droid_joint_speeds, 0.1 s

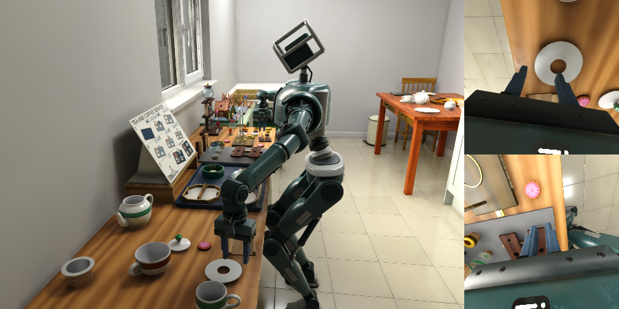R joints 107 112 -110 135 -97 92 -66, 239 -421 871, 0 0 -100, -100 1 0, 15. L joints 91 87 -121 38 -65 73 -158, 243 777 805, 0 -1 -100, 97 -25 0, 53. Torso joints 332. Base. Camera 124 1617 1411, 14 -94 -33, -99 -14 -2

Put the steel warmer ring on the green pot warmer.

[0.00, -0.01, -0.01, -0.01, 0.00, 0.00, 0.01, 0.87, -0.02, -0.02, -0.01, -0.02, 0.02, 0.00, -0.01, 0.52, 0.000, 0.000, 0.000, 0.00]
